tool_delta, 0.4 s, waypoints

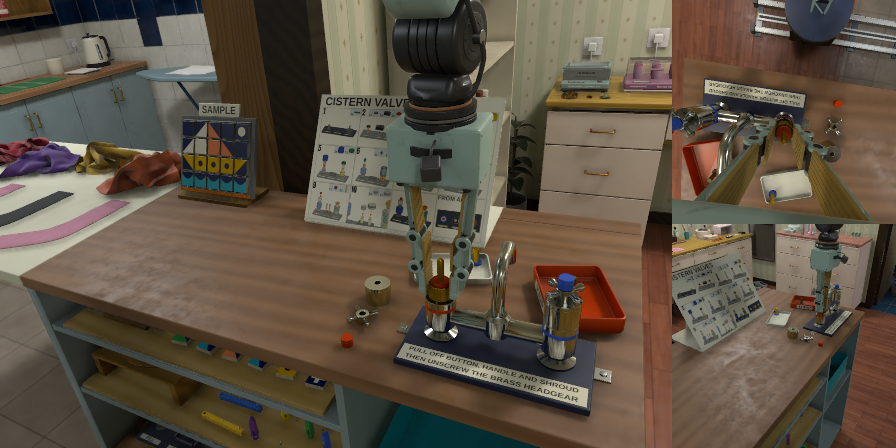R 113 424 622, 0 100 0, -89 0 45, 32. Camera 1399, -5 46 89, 99 10 0

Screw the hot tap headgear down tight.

R500500501500500578490
